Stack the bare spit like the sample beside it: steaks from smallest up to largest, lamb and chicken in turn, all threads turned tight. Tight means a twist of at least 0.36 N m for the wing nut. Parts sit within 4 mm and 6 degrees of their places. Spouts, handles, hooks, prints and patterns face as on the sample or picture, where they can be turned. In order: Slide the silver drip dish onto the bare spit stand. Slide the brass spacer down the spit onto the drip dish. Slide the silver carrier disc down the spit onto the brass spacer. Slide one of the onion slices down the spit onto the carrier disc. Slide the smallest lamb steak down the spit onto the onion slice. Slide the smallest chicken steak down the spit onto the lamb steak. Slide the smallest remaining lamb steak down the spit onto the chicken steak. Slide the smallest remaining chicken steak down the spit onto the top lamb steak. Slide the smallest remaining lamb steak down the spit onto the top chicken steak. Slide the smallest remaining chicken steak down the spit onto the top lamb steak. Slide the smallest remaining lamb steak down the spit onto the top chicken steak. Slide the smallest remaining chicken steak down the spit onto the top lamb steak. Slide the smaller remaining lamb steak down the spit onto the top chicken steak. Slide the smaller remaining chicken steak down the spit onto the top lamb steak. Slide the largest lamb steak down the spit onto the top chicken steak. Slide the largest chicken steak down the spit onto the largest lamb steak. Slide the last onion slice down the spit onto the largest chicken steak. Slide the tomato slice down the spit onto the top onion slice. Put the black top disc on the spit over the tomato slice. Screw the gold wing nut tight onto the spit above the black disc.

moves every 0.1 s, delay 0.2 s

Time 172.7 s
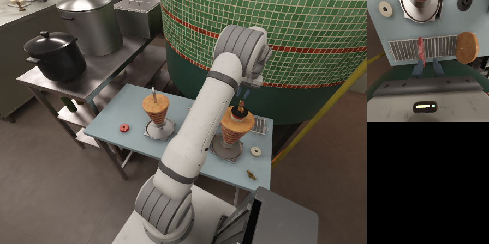C550 R580654421491600502406491533026e537555352 E439550

hold
R499500500
hold
hold
hold
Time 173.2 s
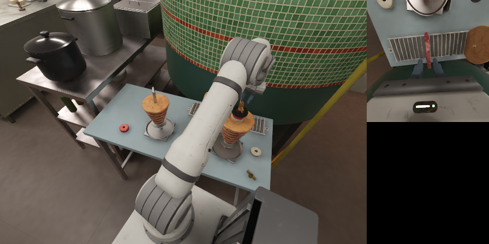C550 R583658422492600502406492533026e539558353 E439550

R499508500
R498516501500499499500
R498521501
R498519501
R499516500
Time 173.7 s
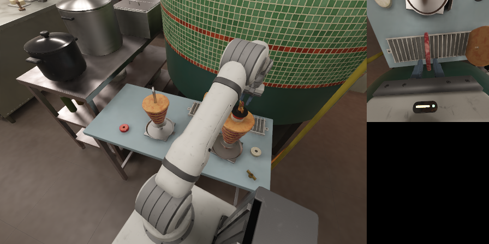C550 R582663422493600502405492532026e540560354 E439550

R499511500500500500485
R500506500
R500503500
hold
hold
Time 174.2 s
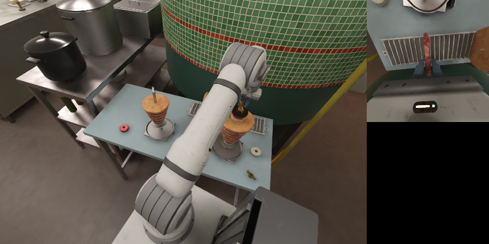C550 R582669422493600502405493532013e541563356 E439550

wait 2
R498488500499501498500
R496474501498501496500
R495459502498500495500
R493453501499500496500
R484451498
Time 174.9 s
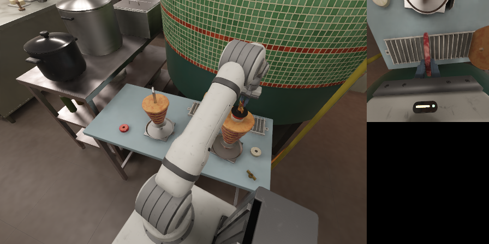C550 R581662422497600500406497533013e537558354 E439550

R471453494500500499500
R456459491
R447466490
R443472488499499499500
R443474487498498497500
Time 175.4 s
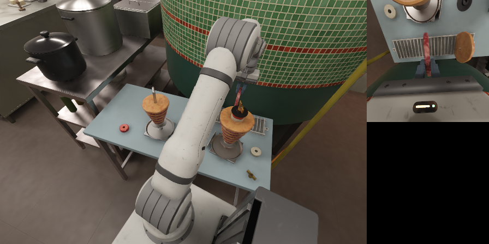C550 R566639419500600500405500533013e523540345 E439550

R444477487496494489500
R445478487494489481500
R445480487494486475500
R446480487495484472500
R446481488496484471500
